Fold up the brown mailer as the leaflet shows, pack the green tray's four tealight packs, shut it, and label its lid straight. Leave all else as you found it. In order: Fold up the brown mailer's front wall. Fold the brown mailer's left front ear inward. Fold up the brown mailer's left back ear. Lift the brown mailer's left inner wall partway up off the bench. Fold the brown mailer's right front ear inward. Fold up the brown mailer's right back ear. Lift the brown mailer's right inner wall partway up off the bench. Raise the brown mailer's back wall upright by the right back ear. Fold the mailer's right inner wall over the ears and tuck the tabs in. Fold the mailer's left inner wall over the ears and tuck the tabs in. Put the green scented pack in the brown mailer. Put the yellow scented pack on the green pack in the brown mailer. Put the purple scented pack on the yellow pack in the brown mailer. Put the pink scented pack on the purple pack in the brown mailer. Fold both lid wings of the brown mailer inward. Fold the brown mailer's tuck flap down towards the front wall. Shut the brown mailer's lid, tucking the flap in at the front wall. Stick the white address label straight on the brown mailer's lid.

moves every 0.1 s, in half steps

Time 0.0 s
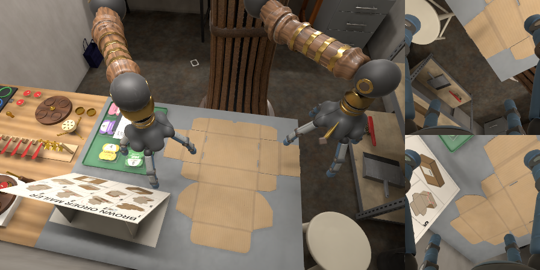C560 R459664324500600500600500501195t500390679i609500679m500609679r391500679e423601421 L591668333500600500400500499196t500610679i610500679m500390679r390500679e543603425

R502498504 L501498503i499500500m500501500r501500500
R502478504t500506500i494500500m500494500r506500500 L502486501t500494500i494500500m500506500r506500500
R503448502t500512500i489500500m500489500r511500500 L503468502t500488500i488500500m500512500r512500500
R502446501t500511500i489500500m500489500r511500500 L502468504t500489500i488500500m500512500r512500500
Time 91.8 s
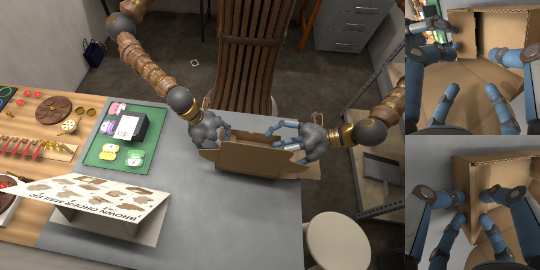C560 R510702349546588490547466418041t500470679i530499679m499530679r469499679e417634441 L557686336419557513553563556077t500548679i547500679m500452679r452500679e684624403

Ri495500498
Rr503502500
Rt500499500i497500498m499498498r500502499 L493500505501500498500t500496500i496500500m500504500r504500500
Ri498499498 L474504513503500495500t500490500i491500500m500510500r509500500e487482474
L457506519503498490500t500488500i488500500m500512500r512500500e480474463
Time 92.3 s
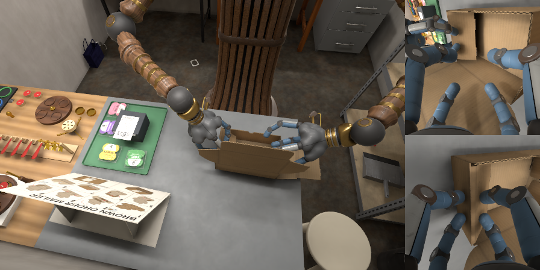C560 R510702349546588490547466418041t500469679i529500678m500530678r469500679e417634441 L555687337420558513554562557070t500544679i544500679m500455679r455500679e683622401

Rt500499500i499499498m499499498 L450508523504498489500t500488500i488500500m500513500r512500500e473478462
Rt500499500i499499499m499499499r500502500 L451512521506498490500t500488500i488500500m500513500r512500500
Ri499499499 L452518519505500491500t500488500i488500500m500513500r512500500
Ri499499500 L456522517503500495500t500487500i487500500m500513500r513500500
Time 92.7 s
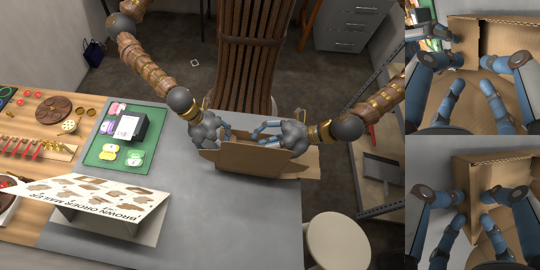C560 R510702349546588490547466418043t500468679i530500678m500531678r469500678e417634441 L544690341424564515558555560039t500529679i530500679m500470680r469500679e677618393

Ri500499500m498499500 L458526513t500488500i487500500m500513500r513500500e466508479
Rr500501500 L459530511t500497499i496500498m500505498r504500498e465512480
L460532510t500489494i483500491m500518491r517500491e464520487
Ri501499500m498499500 L462534511t500498500i496500500m500503500r504500500e465526492
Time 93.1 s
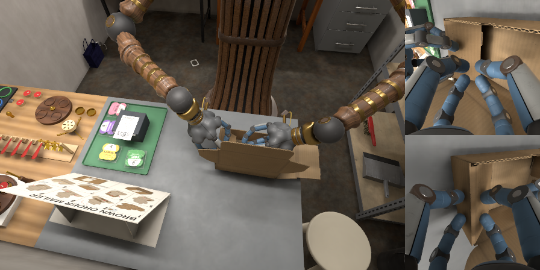C560 R510702349546588490547466418043t500468679i530500678m500531678r469500679e417634441 L535697343425564516559554560016t500518678i518500677m500483677r481500677e670621390

Ri501499501m498499501r499501500 L466534511t500492497i489500496m500511495r511500496
L470532508501500503500t500486491i479500487m500521486r521500487
Ri501499501r499500500 L474532509502500505500t500503502i503500502m500497502r496500502
Rm497500500r500499500 L477532508502498505500t500504503i504500503m500496503r495500503
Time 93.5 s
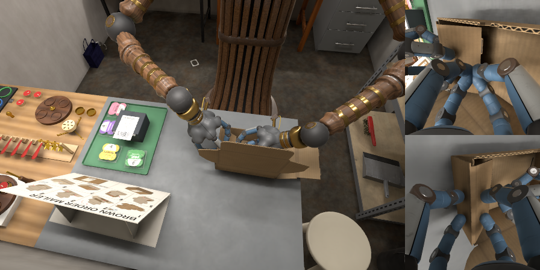C560 R510702349546588490547466418043t500468679i532500679m501531679r468501679e417634441 L528705345424562516558555561003t500512675i511501675m500490675r489500675e664628390

L478528506500498504500t500503502i502499502m500498502r497500502
Ri500501500m497500500 L481524505t500502501i503500502m500496502r497500502
Ri500501500m500501500 L484522505499500502500m500497501r499500501e478516499
R501498503500500496500m502501500 L485518506t500502502i502500501r498500502
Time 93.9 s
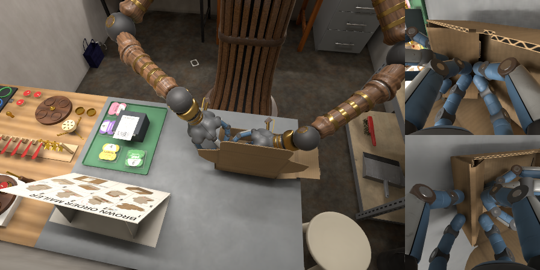C560 R509702349546588490547466418043t500468679i532500679m498531679r468500679e417635441 L524710346422560516556556561011t500515678i515500678m500485678r485500678e660633391

R502492501497500485500 L491510504t500502502m500499501
R504488500494500474500e501528535 Lt500500501
R503488502493500468500 L495502504
R502490501494500467500t500501500 L491504504t500499499i501500501r501500500
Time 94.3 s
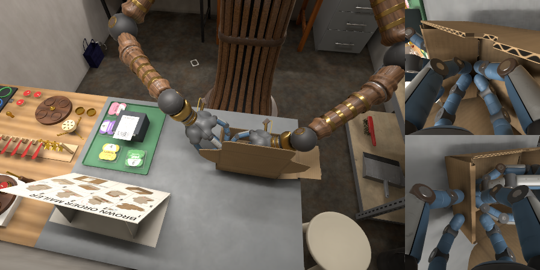C560 R510701349558581488542458419045t500467679i532500679m500532679r467499679e417640449 L523712346422560516556556561012t500517680i515500678m500485678r483500679e659634391

R499494502494500467500r502502500 L488506505m500498501
R496500502494500467500 L488506505
R496502502492500466500t500502500r503502500 L488504505i502499501m500497501
R498502503491500467500e532544532 L485502506m501496502
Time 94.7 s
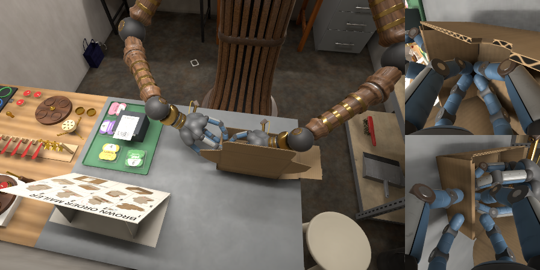C560 R509699348578561484528444422046t500466680i532500679m500532679r466498680e422651459 L521713346422560516556556561010t500516679i514502678m499486677r484500679e657635391

R500504504493500468500t500504499r504503499 L482504508i504498502
R502504504494500469500 L479504509i505497503m502494504
R511502501r505504498 L476506510i506496504m503493504
R518500501499500493500t500504498 L475506511i507495504m503491505
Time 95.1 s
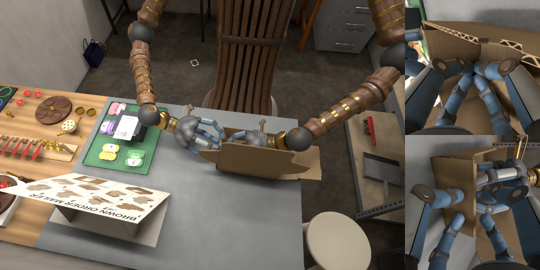C560 R507700349587545482517437424046t500467680i532500679m500532679r466499680e427657464 L519713346422560515556557561009t500516679i512503677m498488676r484500679e656635391

R522498501t500505498 L472506514i509494504m504490505
R524498502r506504498 L472508514i510494505m504489506
R524498502 L475506511i511494506m505488506
R524498502r506504498 L477502512i511495506m504488506e479498488
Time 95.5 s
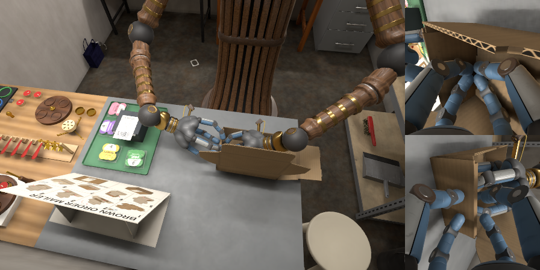C560 R508700348587545481517437424045t500468679i532500679m500532679r467499679e427657464 L516713347422560515556556561009t500516679i512501676m498488676r484500679e654636390

Li512494507m505486507
R526500503t500505499r507504498 Li514494507m506485507
R526510503 Li515493507m506484507
R526520503 Li516493507m507483507
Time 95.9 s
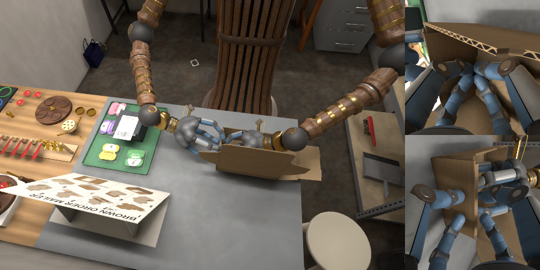C560 R507701348587546481517437424043t500470678i532500679m500532679r468501679e427658464 L516713347422560515555557561009t500516679i511501677m498488677r484500679e654635389

R526526503 Li517493508m507482508
R528526504e517508487 Li518493508m508482508
R528520504t500498501r501498501 Li519493508m508481508
R528518504t500496502i497497500m497498500 L481502512i520493508m509480508
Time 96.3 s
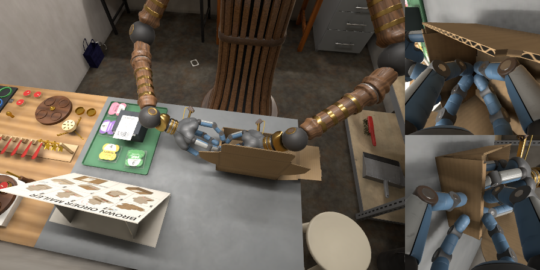C560 R507703348587544480515436425041t500474677i535503679m503534679r474506676e428658464 L516713347422560515555557561009t500516679i511501677m498488677r484500679e654635389

R525520505t500495503m495497500r498497503 L492504509499502497500i521493509m509479509
R524522507t500495503i495495499m494496500r496496504 L503504506498502495500i522493509m509479509
R522522506t500494503i493494498m493495499r494495504 L511504504499502493500i521495508m508480508r498501500
R519524506t500493503i492493497m492494499r493494504 L517504503499502493500t500503502i520497507
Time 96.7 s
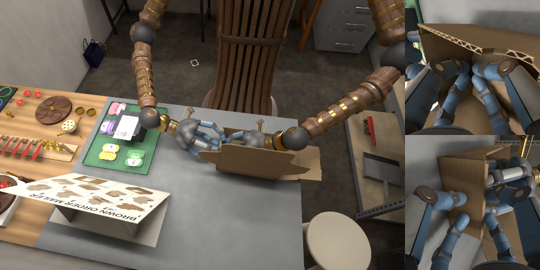C560 R507704348588543480515436425044t500472678i537504681m505536680r474503677e429659464 L519714347424563515558555560014t500513677i519496681m502480681r486498678e655633389

R517526507t500493503i491492497m492492498r492494504 L521504500499500493500t500504502i516499505r496502501
R515528506t500492503i490491497m491491498r493496503 L522504498t500505503i510500503m503491503r495503502
Rt500491503i488490496m490489497 L514504499499500497500t500506503i503501501m501497501
R514522503503498506500t500490503i486490495m489487496 Lt500507503i490503496m501503499
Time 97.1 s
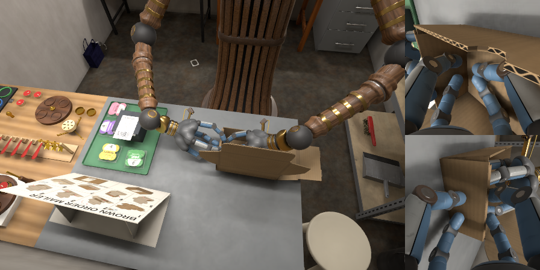C560 R507705349588543481515436425050t500470678i539506681m506539682r467497680e430659464 L522714347426565515559554560025t500513677i533495685m507468685r486498677e657631388

R514514503505498516500t500492503i485489494m488484494r498501500 Lt500508504i485504495m495512496r494504503
R514510503505500524500i483488494m488483494 Lt500508504i486504495m494514495
R513506501506500526500t500498501i483487493m487483493 Lt500509504m494511495r493504503
R513504501507500525500t500499501i484487493m487484493r499504500 Li496501498m497506497r493504504
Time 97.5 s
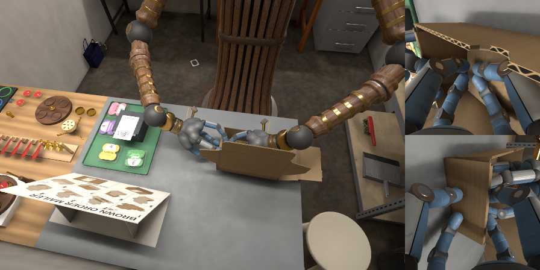C560 R509706348581556483525441423050t500464680i534502680m502534680r466495679e425654460 L522714346426565514559554560013t500513677i518500680m501481680r486499677e657631388

R512502502507500525500t500500501i485488493m488485493r500505500e477466468 L503506502t500510505r492504504
R510502503504500521500t500501500r500506500e480468470 Lt500510505
R507504504503500511500t500502500r501507500 Lt500511505r491504504
Rm494491496r502508500
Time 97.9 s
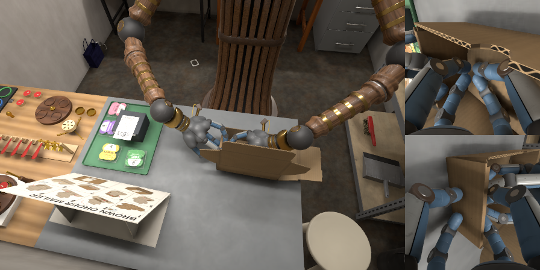C560 R510706348571569485534448421045t500464680i528497677m496528677r465496679e421648455 L522714346426565515559554560011t500514678i517500679m500483679r486500678e657631388

R502504504t500503500i492494497r503508500 Lr490504505
Rt500504499i493495497m496493497r503509500 Lt500512506
Rt500500498i498496497m497497497r499510499 Lt500516506i504500500m500496500r485504505
Rt500493498i505496498m497505498r492510499 Lt500524505i509500500m500491500r478504504
Rt500488498i512496499m498510499r487511499 Lt500530504i513500500m500487500r471503504
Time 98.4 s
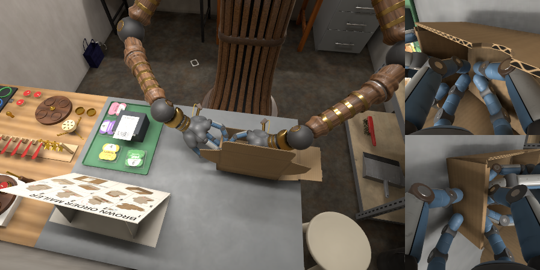C560 R510706348571569486534449421047t500464679i529497676m496530677r465498678e421648455 L522714346426565514559554560017t500517678i519500679m500480679r484500677e657631388

Ri514497500m499512500r486510500 Lt500531504r470503504
R500500500498500499500t500496500i513499500m500512500r489506499 Lt500529505r471503504
Ri512499501m501511501r497497500 Lt500526506i505499501m501495501r474504505
Ri511500503m501511502r502494501 Lt500513505i500498500m502500499r489503503
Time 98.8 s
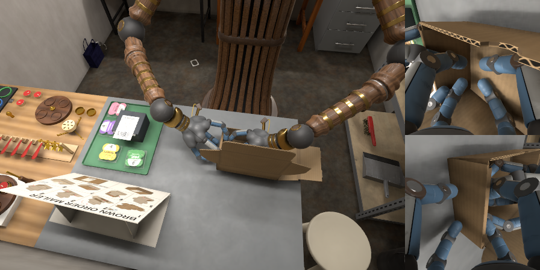C560 R510706349571568485533448421066t500455678i540494675m495540675r451507678e421648456 L522712346426565514559554560038t500529675i528503678m498472679r471499676e658630388

Ri510501503m502510503r504493501 Lt500497501i488497495m502512494r508502498
Ri509502504m503509503 L510510503502502497500t500485495i473497485m502527485r525502488e496498495
Ri507503503m504507503 L524482498501502494500t500477488i462498474m502537475r538503477e512470486
Ri500504502m503500502 L538446494498500492500t500482490i474499481m501526482r529502482e530440480
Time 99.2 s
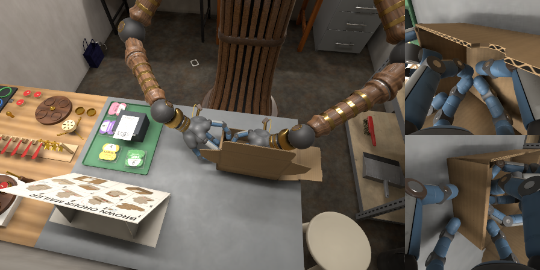C560 R511707348572568485533448421074t500455679i550496678m498549678r454500679e421649455 L524713346427567515560552560013t500520673i512500670m499488670r485499671e659627386

Ri495504500m502496501 L551424492496500486500t500514508i521498511m501479511r482499510e538418478
R499490506500500500500 L554418494498502483500e533412478
R497472505500500496500m500496499 L556418490497502480500e526400474
R494460503497500489500 L559420490495500476500e523394476
